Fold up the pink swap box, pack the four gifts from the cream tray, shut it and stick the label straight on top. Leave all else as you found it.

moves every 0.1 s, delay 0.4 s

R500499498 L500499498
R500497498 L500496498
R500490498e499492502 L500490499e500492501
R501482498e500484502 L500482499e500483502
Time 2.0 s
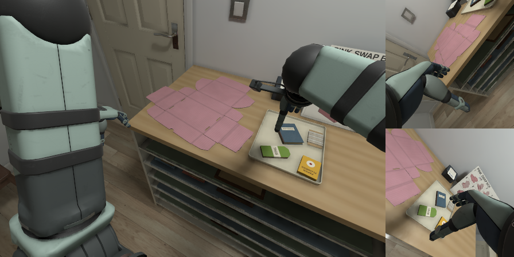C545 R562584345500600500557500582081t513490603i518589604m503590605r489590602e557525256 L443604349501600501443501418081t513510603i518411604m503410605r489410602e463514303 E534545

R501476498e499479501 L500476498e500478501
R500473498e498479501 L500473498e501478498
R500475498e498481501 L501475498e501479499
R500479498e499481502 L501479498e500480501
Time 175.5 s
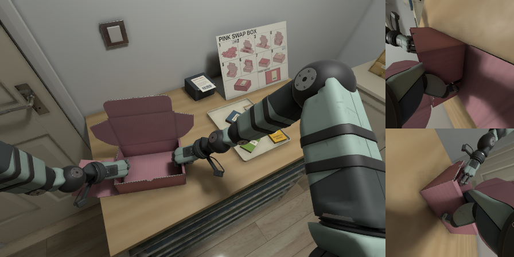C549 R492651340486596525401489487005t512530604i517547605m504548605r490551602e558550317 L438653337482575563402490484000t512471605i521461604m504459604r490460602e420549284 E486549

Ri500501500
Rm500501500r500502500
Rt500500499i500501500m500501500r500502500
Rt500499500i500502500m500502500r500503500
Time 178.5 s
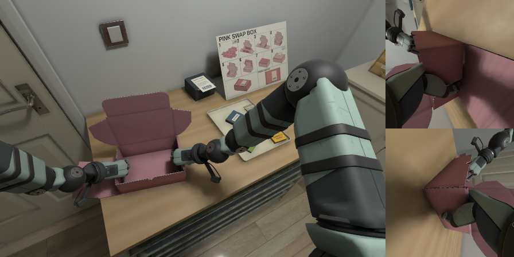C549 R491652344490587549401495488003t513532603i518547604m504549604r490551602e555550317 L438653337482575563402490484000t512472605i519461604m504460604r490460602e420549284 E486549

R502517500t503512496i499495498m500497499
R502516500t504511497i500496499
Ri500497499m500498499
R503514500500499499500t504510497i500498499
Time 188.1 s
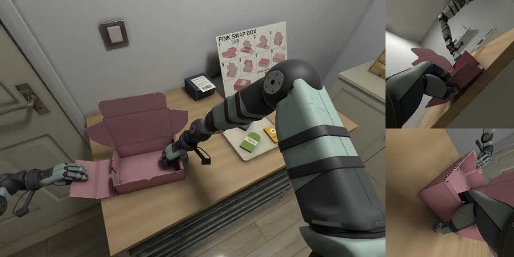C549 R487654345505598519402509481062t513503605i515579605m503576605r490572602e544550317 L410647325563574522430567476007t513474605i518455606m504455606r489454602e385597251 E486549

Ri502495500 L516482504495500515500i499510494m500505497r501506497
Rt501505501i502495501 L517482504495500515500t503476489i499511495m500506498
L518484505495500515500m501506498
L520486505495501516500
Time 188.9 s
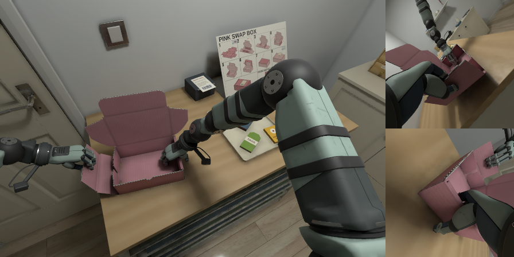C549 R487654345506598519402509482062t513503606i515579605m503576605r490572602e544550317 L421632327525596509409527470000t513470603i515460604m503458604r489457603e386557257 E486549

Rt500504500 L523495506495499514500e527483517
L523496506496499513500
Rt500501500i502495501 L517497505497500509500
Rt500498500i503496501m500501500 L508498502499500504500
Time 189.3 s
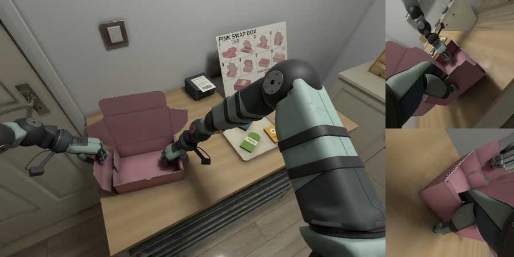C549 R487654345506598519402509482063t513502605i515579605m503577605r490572602e544550317 L430629329502600500405502469000t513470603i515460604m504458604r490458603e397544264 E486549

Rt500497500i503497501
Rt500496500 L500499500
Rm500501500
hold
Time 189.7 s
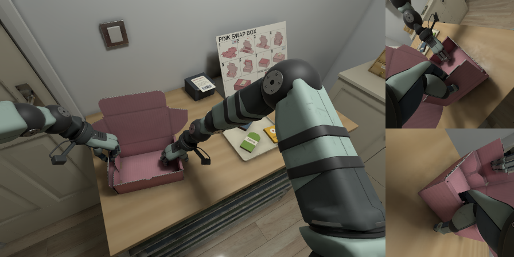C549 R487654344505598519402509482060t513504605i515579605m503576605r490572602e543550317 L437628331485599495406484469000t513470604i515460604m504458604r490458603e408537270 E486549

Rt500505500i502495500m500499500 L494500498501500496500t502487495i501506497m500503498r500503498
L482501496503500489500t499500500i500501500m500501500r500501500
Rt500505500i502494501 L474502494505500484500t500501500i500499500m500499500r500499500
Rt500504500i503492501m500497500r500498500 L471503493506500483500
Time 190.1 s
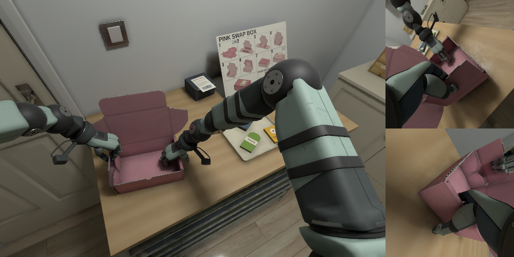C549 R487654345506598519402509482066t512500605i515579605m503577605r490572602e544550317 L438628331485599495406485469000t513470604i515460604m504458604r490458603e408537271 E486549

L471505493505500484500t500499500i500498500m500498500r500498500
L474507493505500484500t500500499m500498500
Rt500501500i502494501m501500500 L475509492505500485500t500504499i499495500m500495500r500495500
Rt500499500i502495501m500501500 L475510492505500486500t500508500i500488501m500491500r501493499
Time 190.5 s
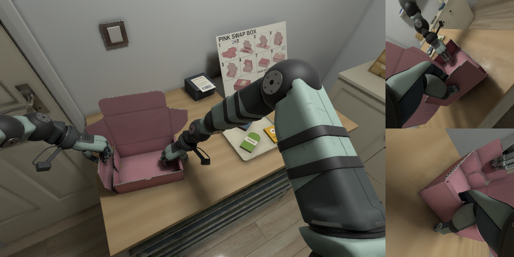C549 R487654345506598519402509482061t513504605i515579605m503576605r490572602e543550317 L430628330502600501405503469002t513473604i515459604m504458604r489457603e400542266 E486549

Rt500497500 L476502493505500485500t500511501i500485501m500486501r500485499
Ri503496501m500501500 L478488494505499483500t500511501i502484501m500490500
Rt500498500m500501500 L483481495505499482500t500511501i502485501m499486501r500486500
Rt500499500 L488485497505500483500t500509500i502488500m499489500r500488500
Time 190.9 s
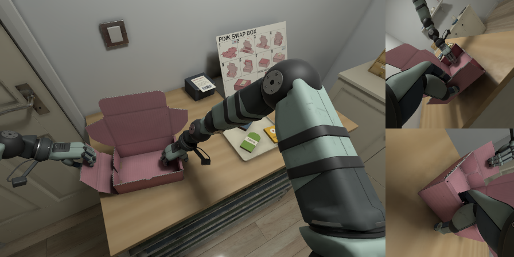C549 R487654344506598519402509482058t513505605i515579605m504574605r490571602e544550317 L419631327525596508408527471007t513474603i514456604m504454604r489454603e388554258 E486549

Rt500499500 L492491499506500483500t500505500i502493500
L494495500506500483500t500501500
L492501500505500483500r500499500
L488509499505500484500
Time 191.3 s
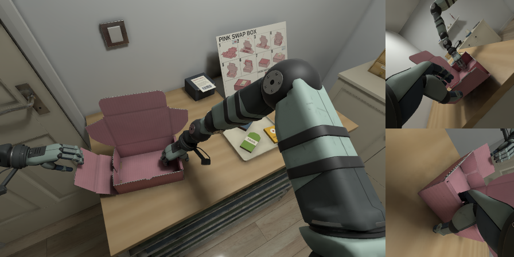C549 R487654345506598519402509482062t513502605i515579605m503575605r490571602e544550317 L411626326549586516418551473037t512487605i516437605m504438605r490438602e381567251 E486549

L484516496505498485500
Rm500501500 L482521494505493486500
L484520494504491489500
L491511497
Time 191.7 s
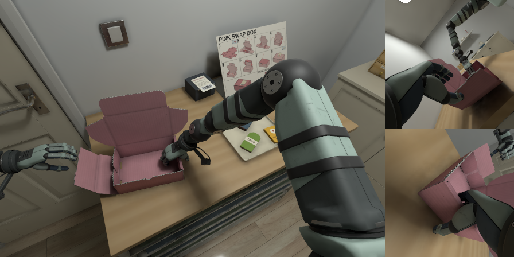C549 R487654345506598519402509482064t513501605i515579605m503575605r490571602e544550317 L407625326569569522434572479045t512490605i518433605m503432605r489431602e381585248 E486549

hold
hold
hold
Ri502497501
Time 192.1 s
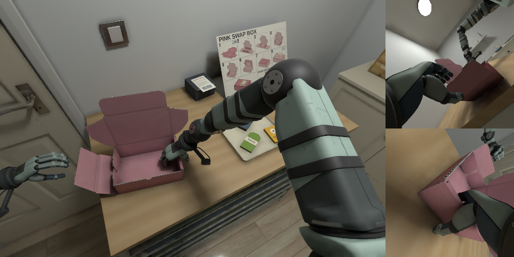C549 R487654345506598519402509482064t513500605i515579605m503576605r490571602e544550317 L400633324577554532450584479045t512490605i518433605m503432605r489432602e385602247 E486549

L502500500
L508511502500499500500
L516524504500497500500
L524524506500500500500
L529515507500505500500
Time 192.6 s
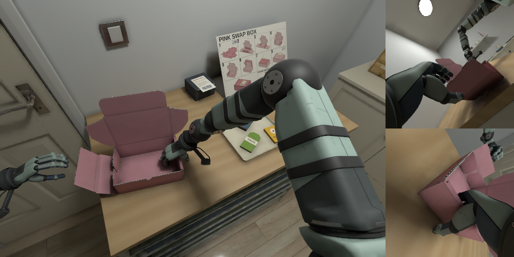C549 R487654345506598519402509482064t513500605i515579605m503576605r490571602e544550317 L400633324577554532450584479045t512490605i518433605m503432605r489432602e386603248 E486549

L530506508500507500500
L529501507500508500500
L527497506
L527495506500502500500
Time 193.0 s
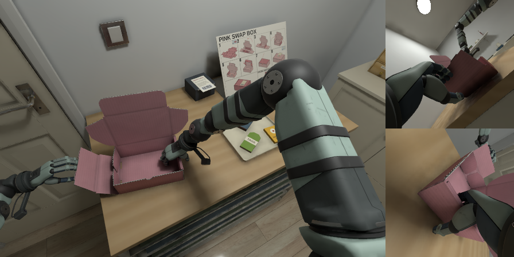C549 R487654345506598519402509482064t513500605i515579605m503576605r490571602e544550317 L407641326578554532450584479045t512490605i518433605m503432605r489432602e388607249 E486549

L526493506500501502500
L525493506499500505500i500499501
L526493506497500510500
L527493506495500515500
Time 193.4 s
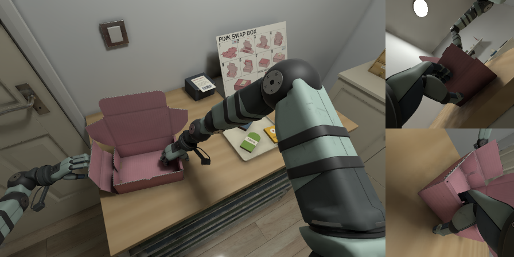C549 R487654344506598519402509482064t513500605i515579605m503576605r490571602e544550317 L419642329580554526449584483045t512490605i518433605m503432605r489432602e391608254 E486549

L525495506494500517500
L523498505494500518500i500497500
L518501504494500519500e502463511
L511503503494500519500m500499501
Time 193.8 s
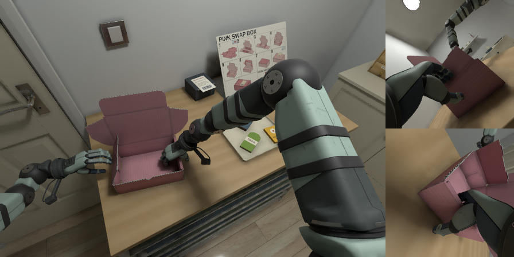C549 R487654345506598519402509482064t513500605i515578605m503576605r490571602e544550317 L430639332574563523440578481044t512490605i518434606m503432605r489432602e388599255 E486549

L507504501494500519500i500501500
L506506501494500519500
L505511501494500517500
L504516501495500515500
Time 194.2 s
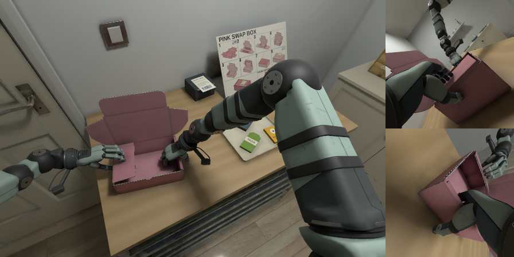C549 R487654345506598519402509482064t513500605i515579605m503576605r490571602e543550317 L438639334554582517422557475046t512490605i518431606m503432605r489432602e386581260 E486549

L503516500499500516500
L503514500503500517500
L502509500503500512500
Li500501499m501501500
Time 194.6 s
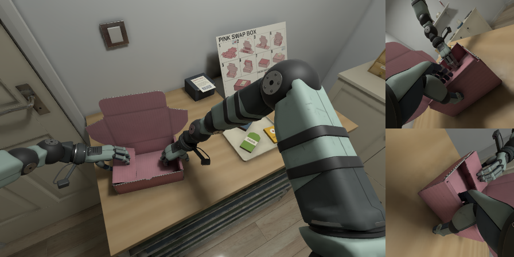C549 R487654345506598519402509482064t513500605i515579605m503576605r490571602e543550317 L439643334530595510410532471046t512490605i518432606m503431605r489432602e389568265 E486549

hold
hold
hold
L500502499503500502500t500497500r500503500
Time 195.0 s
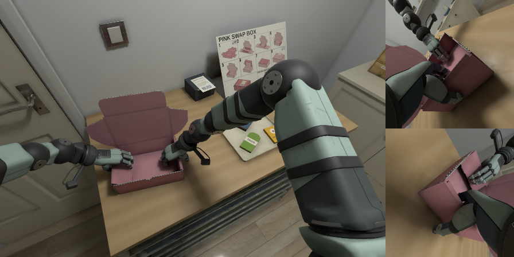C549 R487654344506598519402509482064t513500605i515579605m503576605r490571602e543550317 L439648334512599512405515471046t512490605i518432606m503431605r489432602e393563269 E486549

L499503498505500503500t501492499i500505500m500502499r500506500
L499503498506501503500
L498503498506501503500t500493499i500505500m499503499r500504500
L498503498506500503500t500493499i500505500m499503500r500503500
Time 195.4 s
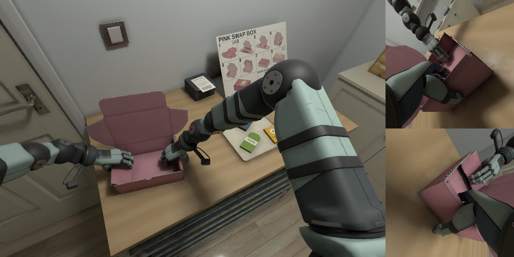C549 R487654344506598519402509482064t513500605i515579605m503576605r490571602e543550317 L440648334511599513405514471046t512490605i518432605m504432605r489432602e394563269 E486549

L499503499506499503500t500493499i500506499m500503500r500503500
L499502499507499502500t501493499i500508499m500504500r500504500
L498502499507499502500t501492499i500508499
L498503499506499503500t501491499i500508499m500503500
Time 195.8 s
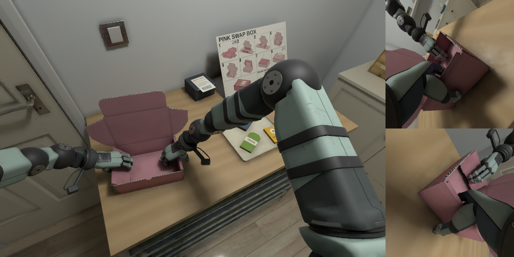C549 R487654344506598519402509482064t513500605i515579605m503576605r490571602e543550317 L439650334506597522404512473038t513484604i518434605m503434604r489437602e393562268 E486549

L499503499506499503500t500491499i500508499m500504500r500503500
L499502499506500503500t500491499i499509499m500504500
L498502499506500503500t501489497i499510498m500504499r500504500
L498502500505499503500t501488497i499511498m500505499r500504500
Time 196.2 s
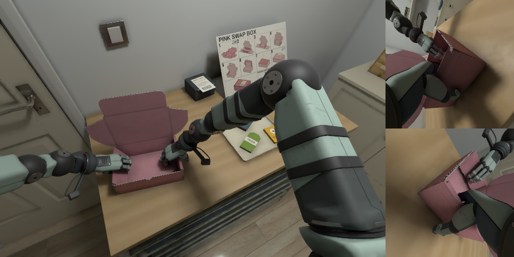C549 R487654345506598519402509482064t513500605i515579605m503576605r490571602e543550317 L438651334502595531404511473028t513479603i518439605m503438604r489441602e391562266 E486549

L498501500505499503500t501487497i500512497m500505499r500504499
L497501500506500503500t501487497i500513497m500505499r500505498
L497501500505499503500t501485496i500513497m500506499
L497501500504499503500t501485495i499515496m500506498
